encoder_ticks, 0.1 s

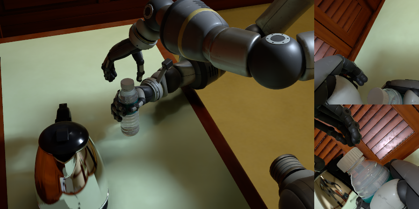R joints 33 28 -24 85 135 -19 -17, 683 -116 92, 28 96 0, 95 -28 11, 4, tips 16 33 99, 17 51 101, 4 48 101, -10 57 102, -22 58 92. L joints 105 5 -92 75 64 -59 43, 673 -152 170, -1 1 -100, -82 57 1, 51, tips 12 -8 104, 13 -71 104, 3 -72 105, -11 -70 102, -23 -72 92. Torso joints 203. Camera 864 897 818, -20 -80 -57, -96 26 -3
2429,2371,1772,3019,3582,1836,1849,4,16,33,99,17,51,101,4,48,101,-10,57,102,-22,58,92,3241,2101,1007,2906,2771,1374,2538,51,12,-8,104,13,-71,104,3,-72,105,-11,-70,102,-23,-72,92,203

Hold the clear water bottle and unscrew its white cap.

2425,2362,1779,3011,3584,1829,1841,0,16,60,84,17,39,97,4,49,101,-10,58,102,-22,57,92,3240,2103,1006,2908,2769,1375,2538,42,13,-13,104,13,-67,104,3,-67,105,-11,-66,102,-23,-68,92,202
